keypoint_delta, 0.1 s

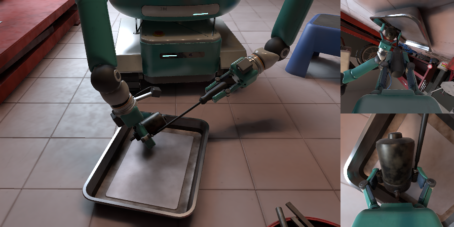R -76 535 631, 36 92 16, 42 0 -91, 85. L 127 419 686, -82 42 -38, 54 38 -75, 22. Camera 566, 0 58 81, 100 0 0

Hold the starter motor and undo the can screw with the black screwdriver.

R499498500506500491498500508 L497501500487491515511508482
